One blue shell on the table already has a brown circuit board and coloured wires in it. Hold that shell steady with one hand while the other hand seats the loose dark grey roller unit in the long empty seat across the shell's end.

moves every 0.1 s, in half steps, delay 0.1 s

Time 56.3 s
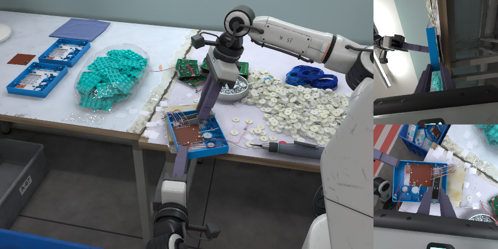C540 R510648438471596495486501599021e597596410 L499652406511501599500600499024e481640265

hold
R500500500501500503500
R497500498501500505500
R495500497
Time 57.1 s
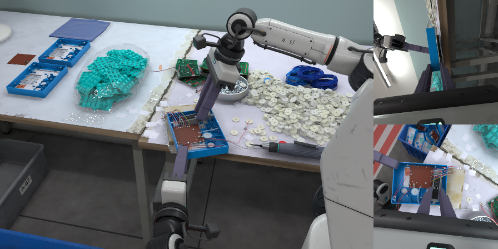C540 R509648438467594496486499599021e598597410 L499652406511501599500600499024e481640265

R498502499499492506500
R493504503498488511500
R491506504497488512500
R491504504497492512500
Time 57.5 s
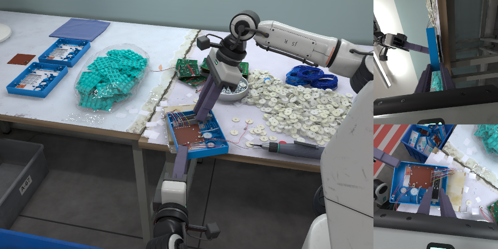C540 R508649438462592493480499598021e600599410 L499652406511501599500600499024e481640265

R492502502498496508500
R491500499
R489500498500498500500
R492500498
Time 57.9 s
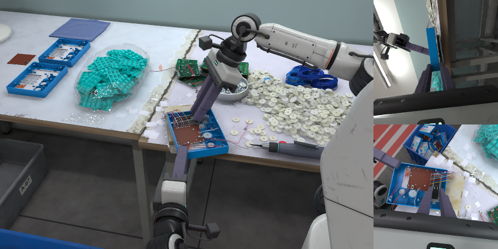C540 R506649438458590490477500597021e600601410 L499652406511501599500600499024e481640265

R497502498500502504500
R499502497499504506500
R500500500500500504500
R501502503500496504500
